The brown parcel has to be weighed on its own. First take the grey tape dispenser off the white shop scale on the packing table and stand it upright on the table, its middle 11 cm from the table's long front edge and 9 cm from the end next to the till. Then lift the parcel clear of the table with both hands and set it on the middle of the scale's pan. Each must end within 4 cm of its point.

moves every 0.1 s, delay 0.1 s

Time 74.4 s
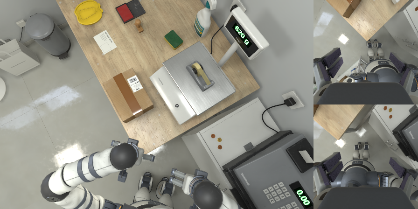C579 R527684221500600500596500473120e571656179 L475690244500600500596500474120e419661220

hold
R502502510503498500500
R506505524507495501500
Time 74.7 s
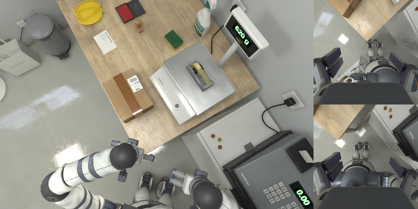C579 R527684221500600500597500474120e571656179 L475689244500600500596500474120e419661220

R510509539511493501500
R513511549515491501500
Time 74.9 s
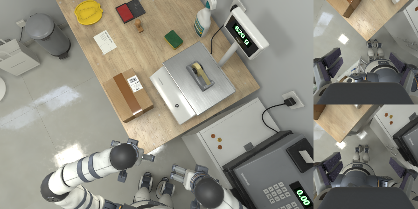C579 R528685227499600506598502478120e572657180 L475689244500600500596500474120e419661220

R514511555517490501500e513513513
R514511556518489501500e515515513
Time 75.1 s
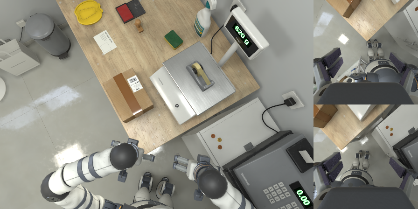C579 R531688238497599516599505485120e573659183 L475690244500600500596500474120e419661220

R513511556518489501500e515515512
R514511555518490501500e515516511
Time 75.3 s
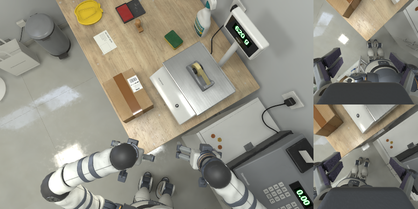C579 R533690250494596527600508494120e576662186 L475690244500600500596500474120e419661220

R514511555518490502500
R514512557519489502500
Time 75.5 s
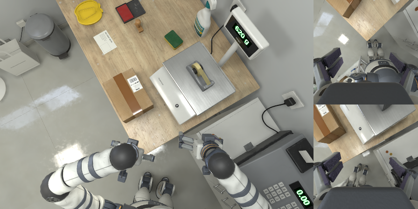C579 R536692261491592538600509502120e578665189 L475690244500600500596500474120e419661219

R514510557519489502500
R514510556519490501500
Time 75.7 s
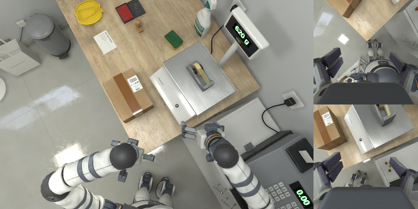C579 R538694270487588545599510509120e581669192 L475690244500600500596500474120e419661220

R513511555518490501500e511525516
R513511555519490502500e510528520
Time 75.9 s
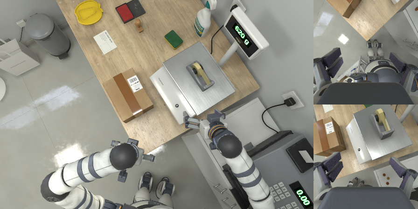C579 R541697284481580556598509519120e582672195 L475689244500600500596500474120e419661220

R514511556519490502500e507530521
R514511555518490502500
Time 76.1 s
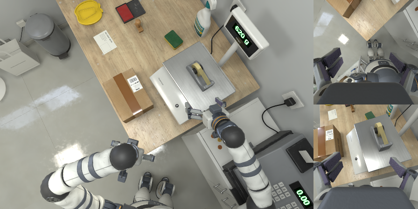C579 R543699296475573564596508528120e584678200 L475690244500600500596500474120e419661220

R512512552517490501500
R510514547516491501500
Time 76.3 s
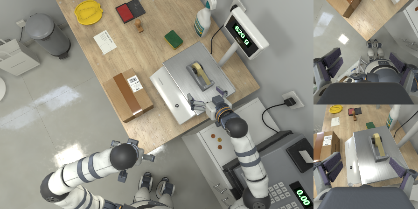C579 R545702307469565569593506536120e583684204 L475689244500600501596500474120e419661219

R508513539515493501500
R507511530512495501500
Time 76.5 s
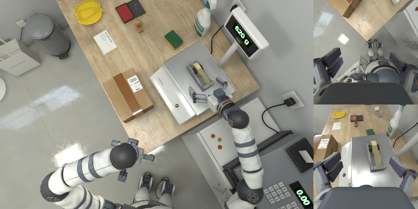C579 R547705316463558573590503543120e581690209 L475690244500600500596500474120e419661220

R505507519508497501500
R502503509
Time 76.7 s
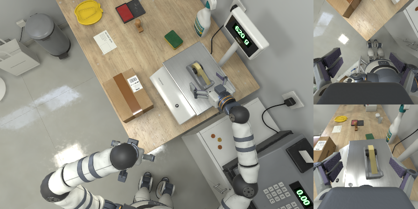C579 R548707321460552576589501546120e579695213 L475689244500600500596500474120e419661220

hold
hold
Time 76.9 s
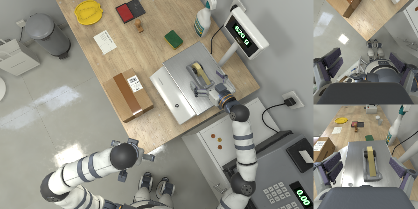C579 R548707323460550576588500547120e578697214 L475689244500600500596500474120e419661220

R499502501
R497514506
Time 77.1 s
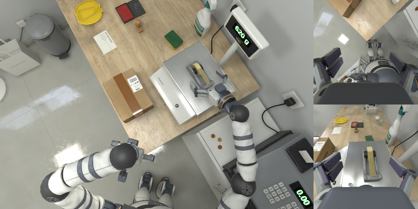C579 R548707323460550577589500547120e578697214 L475689244500600500596500474120e419661220

R495526510
R494531512
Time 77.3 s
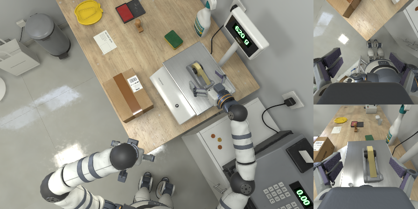C579 R548711324460550577589500547120e578698214 L475689244500600500596500474120e419661220

R495528511
R496522508
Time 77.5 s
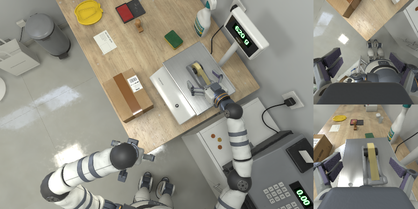C579 R547716326460550576588500547120e576701216 L475690244500600500596500474120e419661220

R497516506
R499508503
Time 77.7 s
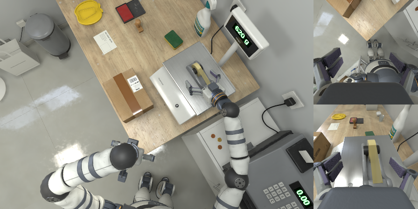C579 R545722328460550577588500547120e575704217 L475690244500600500596500474120e419661220

hold
hold
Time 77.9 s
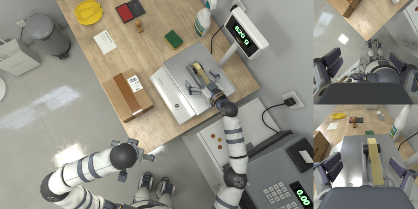C579 R545723328460550577589500547120e574705218 L475690244500600500596500474120e419661220

R500500500500500500460
R500500500500500500460
R500500500500500500460
hold
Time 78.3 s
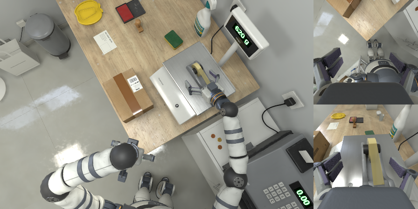C579 R545723328460550577589500546120e574705218 L475690244500600500596500474120e419661220

hold
R500500500500500500460
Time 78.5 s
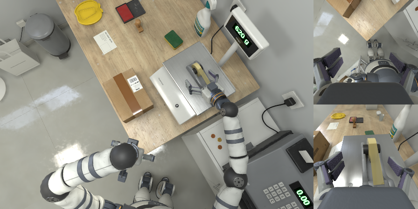C579 R545723328460550577589500546105e574705218 L475690244500600500596500474120e419661220

R499500500500500500460
R497501500500499500460
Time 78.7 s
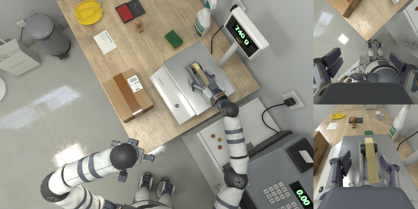C579 R546723329460550577589500546081e574705218 L475689244500600500596500474120e419661220

R497501500500499500460
R497501500500499501460
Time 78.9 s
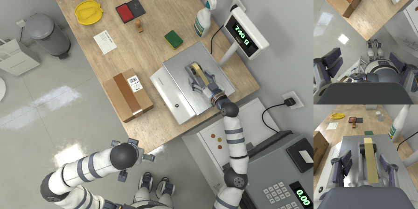C579 R546723329460550577589499546068e574705218 L475690244500600500596500474120e419661220

R496501500500500500460
R497501500499500500490
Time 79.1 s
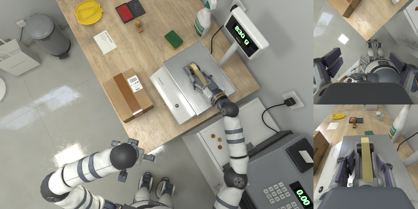C579 R546723329460550577588499547059e574705218 L475690244500600500596500474120e419661220

R497499499499500501490
R496492498500500501490
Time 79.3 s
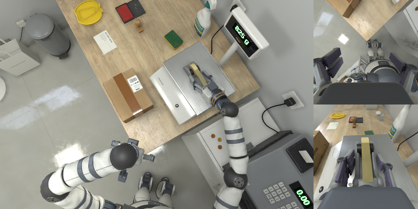C579 R546723328460550577589499547059e574705218 L475690244500600500596500474120e419661220

R493484495e505494497
R491479491
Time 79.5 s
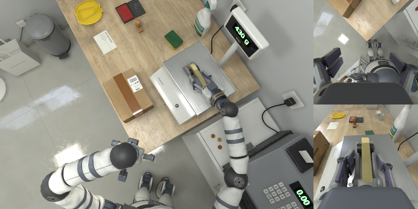C579 R545722328460551576589500546058e574705218 L475690244500600500596500474120e419661220

R491483489
R494488493
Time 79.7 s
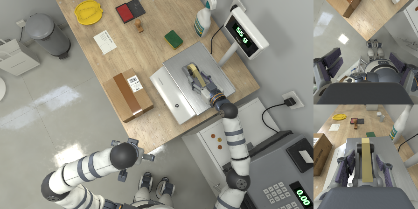C579 R543719327460551576589500546058e576703217 L475690244500600500596500474120e419661220

hold
R500498499
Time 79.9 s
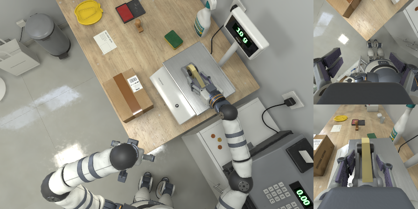C579 R542716325460550577589500546058e577701216 L475689244500600500596500474120e419661220

hold
hold
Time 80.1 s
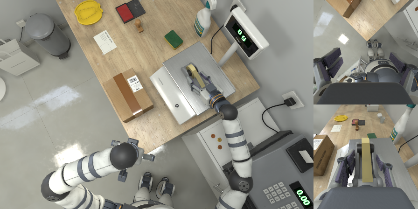C579 R542716325460550577589500546058e577701216 L475690244500600500596500474120e419661220

hold
hold
R492499491 L493508506504503499460
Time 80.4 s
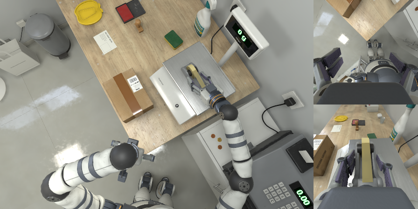C579 R542716325460550577589500546058e577701215 L475689244500600500596500474120e419661220

R483499480 L486516513508507497460e476514506
R474498469 L480522518511509496460e467523510
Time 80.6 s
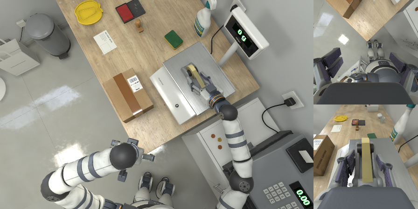C579 R541716324460550577589500546058e579700215 L474691245500600502596500472120e417662220

R469499462 L477525521512510496500e464529511
R466500459e513477480 L477525522513510496500e463532508
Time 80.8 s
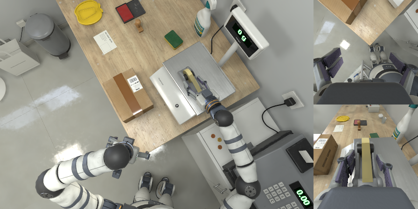C579 R538716320460549577589500546058e583696211 L471694248503600508595500467120e410667222

R465501457e507476482 L477526522513511495500e463534504
R464500458e502476484 L477525521513511495500e465537502
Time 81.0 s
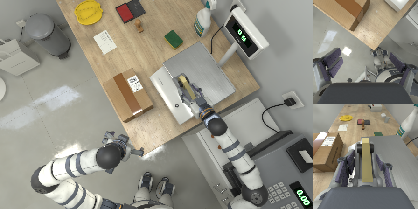C579 R529716309460549577589500546058e586691206 L465701253508598519591501459120e403673223

R464500458e498477486 L476526522514511496460e465541499
R464500458e496482490 L476526522514510496472
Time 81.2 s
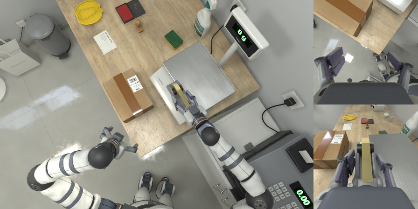C579 R522716300460549577589500546058e587686203 L460706258513595527587502451102e395681223

R465500458 L477526522513510496500
R465501459 L477525521513510496500
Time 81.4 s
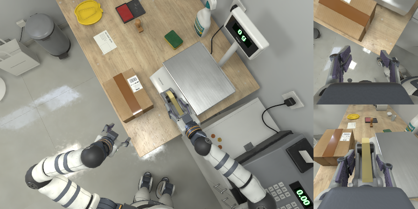C579 R515717291460550577589500546058e586682200 L455712262518592535584505445080e388690222

R464506459 L477525522513511496500
R464513461 L476526522513511495500
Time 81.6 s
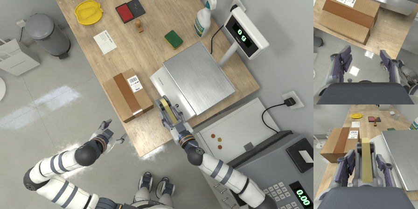C579 R508717283460550577589500546058e585679199 L450717267523588542579508440075e382698219

R466519466 L477526521513511495500
R471531474 L478526522514510495500
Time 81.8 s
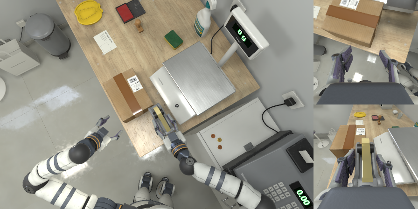C579 R501719274460550577589500546058e583677199 L445722271530583548574512434075e377706214

R477540482 L480526522514510496500
R484543490 L486527523513510496500
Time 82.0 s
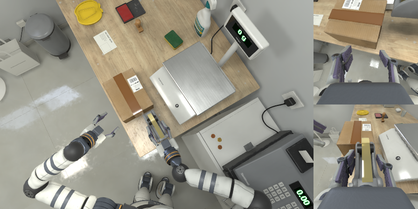C579 R495726268460550577589500546058e580679203 L441728276536576553569516430075e373714207

R489539495 L492527523513510495500
R493534497 L497525521512510495500
